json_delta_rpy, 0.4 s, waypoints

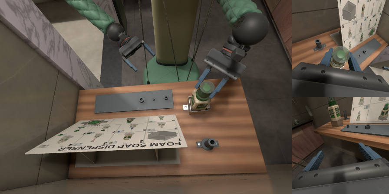R 307 -131 27, 62 74 -27, 76 -65 -1, 110. L 516 122 186, 66 -46 -60, -57 -82 0, 45. Camera 752 8 690, -36 -15 -92, -12 99 -12

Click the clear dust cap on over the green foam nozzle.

{"right": {"position": {"x": -0.1, "y": 0.2, "z": 0.1}, "rotation": {"roll": 0.0, "pitch": 0.1, "yaw": 0.1}}, "left": {"position": {"x": 0.7, "y": -1.1, "z": -12.0}, "rotation": {"roll": 0.1, "pitch": 0.1, "yaw": -0.4}, "grip": 0.38}}
